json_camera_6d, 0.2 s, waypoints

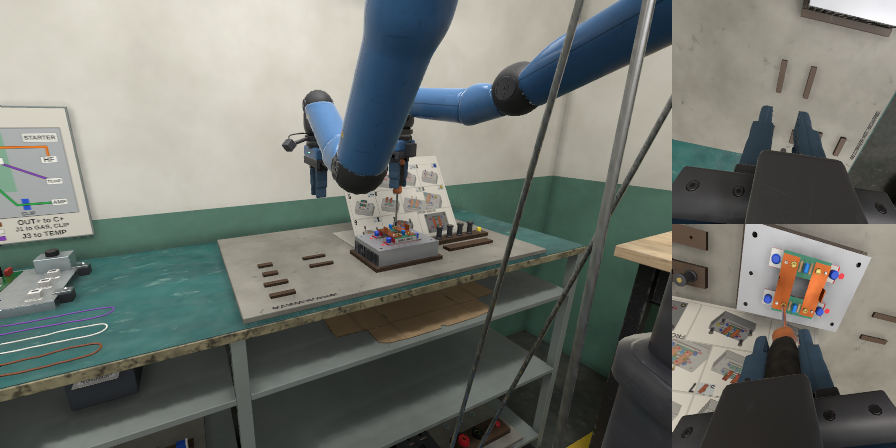R 180 -119 956, 1 96 29, -65 22 -72, 30. L -48 -89 904, -1 94 35, 43 32 -84, 24. Base. Camera 386, -1 -96 -28
{"right": {"position": [0.180, -0.119, 0.956], "rotation": [0.756, 0.182, -0.629, -0.655, 0.220, -0.723], "gripper": 0.030}, "left": {"position": [-0.048, -0.089, 0.904], "rotation": [0.903, -0.140, 0.406, 0.429, 0.320, -0.845], "gripper": 0.024}, "base": [0.000, 0.000, 0.000]}

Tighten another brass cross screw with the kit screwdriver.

{"right": {"position": [0.180, -0.124, 0.955], "rotation": [0.855, 0.142, -0.499, -0.519, 0.247, -0.818], "gripper": 0.020}, "left": {"position": [-0.048, -0.089, 0.905], "rotation": [0.903, -0.140, 0.406, 0.429, 0.320, -0.845], "gripper": 0.024}, "base": [0.000, 0.000, 0.000]}
